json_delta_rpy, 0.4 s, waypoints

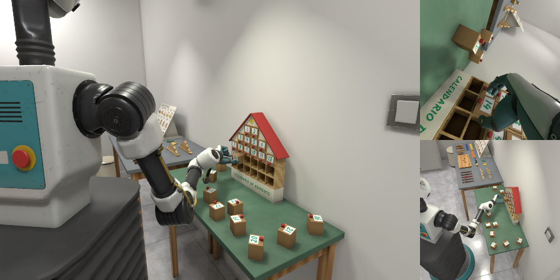R 644 -393 136, 54 -79 -28, 83 56 2, 53, tips 15 13 124, 24 81 125, 6 81 125, -10 41 62, -22 40 56. Base. Camera -440 -421 506, 96 12 -24, 12 -99 -2

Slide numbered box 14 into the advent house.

{"arm": {"position": {"x": -2.8, "y": -29.4, "z": 4.7}, "rotation": {"roll": 0.1, "pitch": 0.0, "yaw": -1.0}, "thumb": {"thumb_x": 0.1, "thumb_y": 0.3, "thumb_z": 0.1}, "index": {"index_x": -0.3, "index_y": -0.1, "index_z": 0.0}, "middle": {"middle_x": 0.0, "middle_y": -1.0, "middle_z": 0.0}, "ring": {"ring_x": -0.1, "ring_y": 0.5, "ring_z": 1.9}, "little": {"little_x": -0.3, "little_y": 0.7, "little_z": 1.2}}}
